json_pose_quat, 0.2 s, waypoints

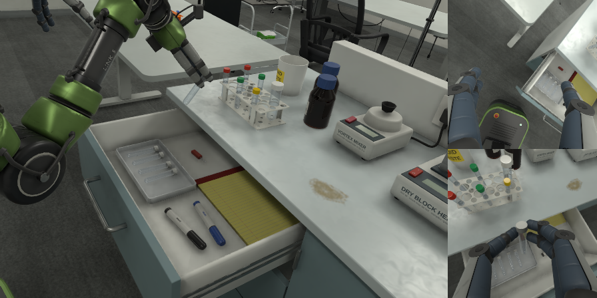R 671 -131 280, 48 -41 -78, -49 -86 14, 10, tips 0 -14 145, 12 14 147, -12 13 146. L 544 211 319, 45 1 -89, 38 -91 18, 126, tips 0 75 145, 12 -74 147, -12 -74 147. Camera 159 -677 590, 62 56 -55, 71 -70 10
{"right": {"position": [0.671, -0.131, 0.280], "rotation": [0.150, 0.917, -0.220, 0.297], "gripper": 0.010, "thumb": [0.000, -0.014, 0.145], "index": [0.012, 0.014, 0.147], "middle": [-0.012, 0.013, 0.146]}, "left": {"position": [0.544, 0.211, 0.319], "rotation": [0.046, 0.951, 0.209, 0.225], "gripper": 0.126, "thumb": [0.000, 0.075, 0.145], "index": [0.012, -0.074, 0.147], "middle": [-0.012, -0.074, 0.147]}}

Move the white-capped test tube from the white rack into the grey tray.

{"right": {"position": [0.627, -0.128, 0.239], "rotation": [0.103, 0.956, -0.185, 0.202], "gripper": 0.000, "thumb": [0.000, -0.005, 0.142], "index": [0.012, 0.006, 0.144], "middle": [-0.012, 0.005, 0.144]}}
